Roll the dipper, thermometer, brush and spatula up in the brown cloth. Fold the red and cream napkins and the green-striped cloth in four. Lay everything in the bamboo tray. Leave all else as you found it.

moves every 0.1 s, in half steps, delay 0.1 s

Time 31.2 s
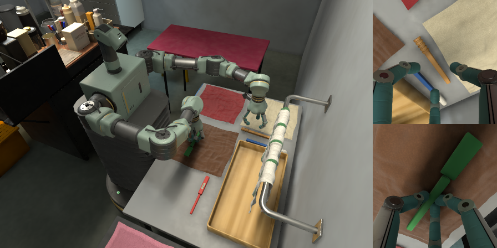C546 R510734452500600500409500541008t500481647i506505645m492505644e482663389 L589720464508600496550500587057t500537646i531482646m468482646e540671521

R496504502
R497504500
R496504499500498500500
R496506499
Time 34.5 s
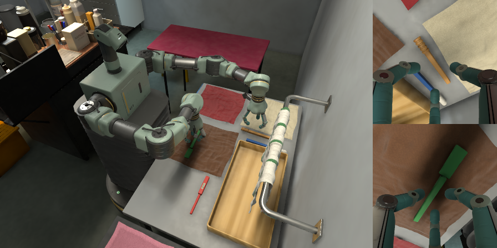C546 R510727449500600500409500540041t500472646i524514646m475514647e480658387 L589720464508600496550500587057t500537646i531482646m468482646e540671521

R505476414500502500500i502501500
R505478402t500497500i502501500m498502500
R506484395t500498500m498501500
R506486392t500498500i502501500m498501500
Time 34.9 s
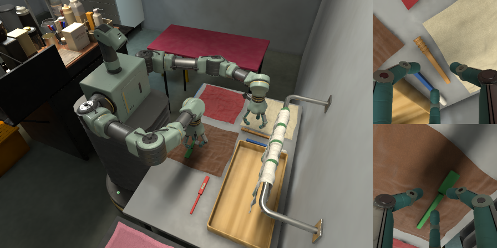C546 R511724435500600500409500541046t500469646i527515646m474515647e473655379 L589720464508600496550500587057t500537646i531482646m468482646e540671521

R506490392
R506492395499502499500t500498500i502501500m498501500
R507496397
R509498398i502501500m498501500
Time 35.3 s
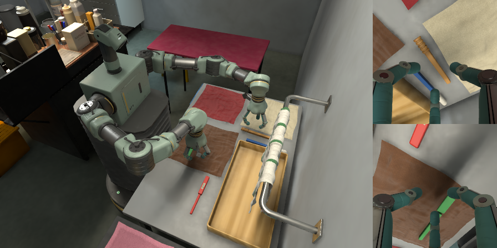C546 R513723418500600500409500542050t500467646i528516647m472516647e464653370 L589720464508600496550500587057t500537646i531482646m468482646e540671521

R510502396t500499500
R509504395t500499500
R509508395t500499500m499501500
R509510401t500499500i501501500m499501500
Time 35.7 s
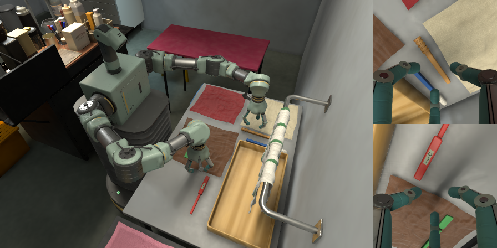C546 R514723401500600500409500542053t500466646i530517647m470517647e457653363 L589720464508600496550500587057t500537646i531482646m468482646e540671521

R506512412t500499500
R504518426
R501524446
R499530463
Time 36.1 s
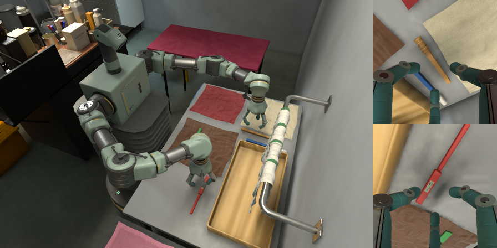C546 R516726387500600500409500542055t500465646i531518647m469518647e452655360 L589720464508600496550500587057t500537646i531482646m468482646e540671521

R498534479
R497532489
R497522494
hold
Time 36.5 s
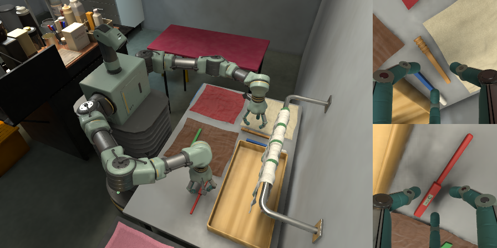C546 R516731383500600500409500542055t500464646i531518647m469518647e451658358 L589720464508600496550499587057t500537646i531482646m468482646e540671521

hold
R497500503
hold
hold
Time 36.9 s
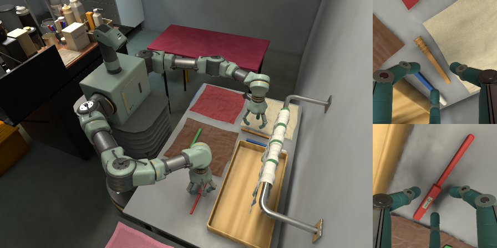C546 R516732383500600500409500542055t500464646i531518647m469518647e451659358 L589720464508600496550499587057t500537646i531482646m468482646e540671521

R500500503
R500502503t500501500i499499500m502499500
R502508504m500499500
R502512504500502500500m501499500
R502516504
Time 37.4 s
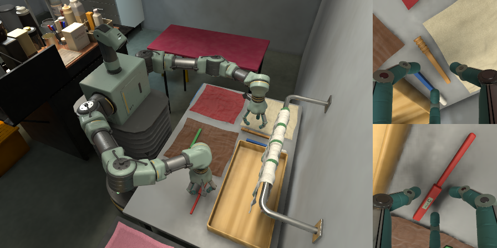C546 R516733383500600500409500542054t500465646i530518647m470517647e451660358 L589720464508600496550500587057t500537646i531482646m468482646e540671521

R502516504
R499514504
R499510504500502500500
hold
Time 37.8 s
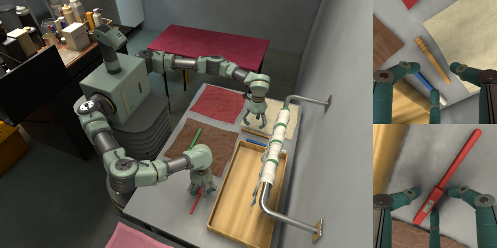C546 R516736384500600500410500543053t500465646i530517647m470517647e452661359 L589720464508600496550499587057t500537646i531482646m468482646e540671521

hold
R499498501
R499498501
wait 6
Rt500505500i496498500m505497500
hold
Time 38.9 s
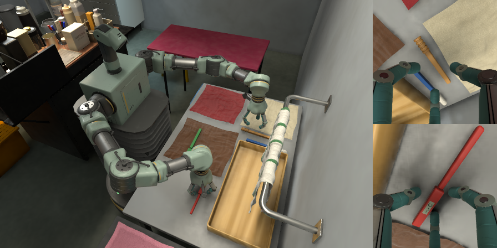C546 R516737384500600500410500543053t500465646i530517647m470517647e452662359 L589720464508600496550500587057t500537646i531482646m468482646e540671521

Rt500505500i496497500m505497500
Rt500505500i496497500m505497500
Rt500505500i496497500m505497500
Rt500505500i496498500m505497500
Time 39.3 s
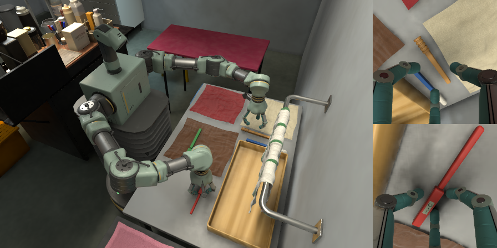C546 R516737384500600500410500543041t500471646i526514647m476514647e452662359 L589720464508600496550500587057t500537646i531482646m468482646e540671521

Rt500505500i495498500m505497500
Rt500505500i495498500m505497500
Rt500505500i496498500m505497500
Rt500505500i496497500m505497500
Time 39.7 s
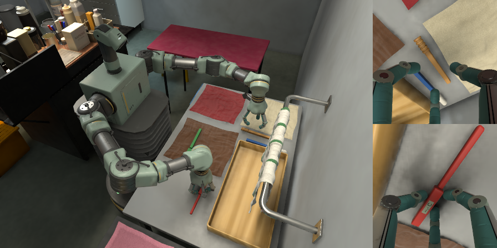C546 R516737384500600500410500543029t500478646i520512647m481511647e452662359 L589720464508600496550500587057t500537646i531482646m468482646e540671521

Rt500499500i496497500m501500499
R499498501i495497500m500500499
Ri495497499
Ri495496500
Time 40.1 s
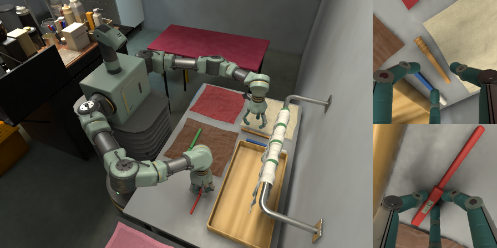C546 R516737384500600500410500543025t500478647i517510647m483510647e452662359 L589720464508600496550500587057t500537646i531482646m468482646e540671521

Ri495496500
Rt500502499i498499499m501499499
Rt500508497i493495495m508495496
Rt500514494i487492491m515491492
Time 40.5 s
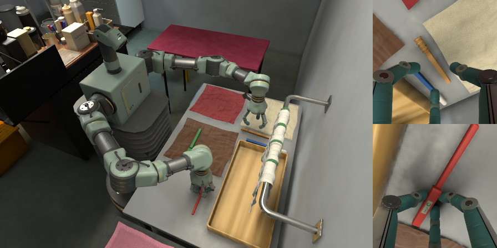C546 R516737384500600500410500544023t500477647i513508648m483510646e452662359 L589720464508600496550500587057t500537646i531482646m468482646e540671521

Rt500517493i483489489m517490491
Rt500516493i487489491m512491493
R497496503t500517493i492488494m506491496
Ri494488494m504491496
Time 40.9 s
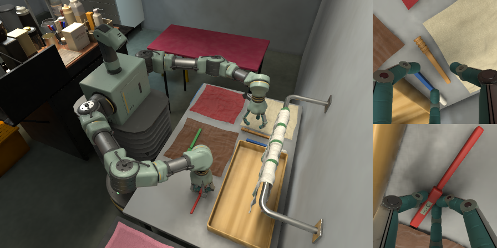C546 R516737384500600500410500543011t500479646i505508643m493507642e452662359 L589720464508600496550500587057t500537646i531482646m468482646e540671521

Rt500516493i495487494
hold
Ri496486494m504490496
hold
